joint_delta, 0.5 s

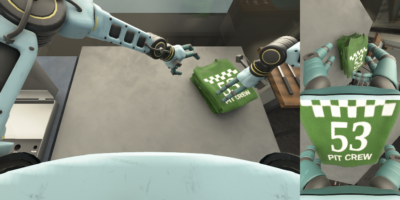R joints -54 115 24 108 95 -55 100, 417 -367 103, 0 0 -100, 41 -91 0, 112, tips 18 -82 121, 19 83 121, -19 82 121, -19 -83 121. L joints 104 -4 -137 78 -38 3 -23, 530 -156 146, 29 -66 -69, 27 -64 72, 81, tips 19 49 131, 19 -48 132, -19 -48 131, -19 48 131. Torso joints 755. Base. Head 0 64. Camera 116 -2 634, 43 0 -90, 0 -100 0

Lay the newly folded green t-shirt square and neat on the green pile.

R485535473486516547505500t500500500i500500500m500501500r500500500 L502500500501501500501501i500500500m500499500r500500500 T499 B500500500
